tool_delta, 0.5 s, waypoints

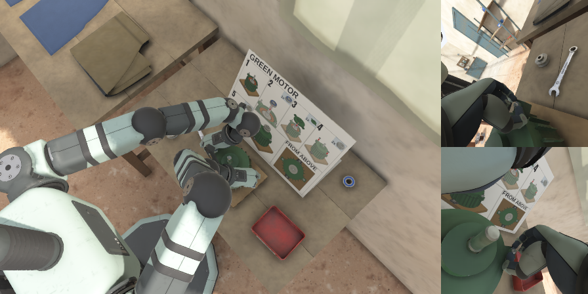R 1 1019 257, 5 100 0, 100 -5 4, 4, tips 14 27 91, 15 51 92, 6 36 62, -8 34 55. L -101 1017 368, -7 100 -2, 99 7 13, 6, tips 14 -25 91, 15 -51 92, 5 -37 62, -8 -34 55. Base. Camera 1136, -7 94 34, 100 8 0

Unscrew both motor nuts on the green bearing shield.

R501502501500503443496t501503498i501494498m500500498r500500498 L499501501500496445497t500499499i501506499m500500500r500500500 B500500500
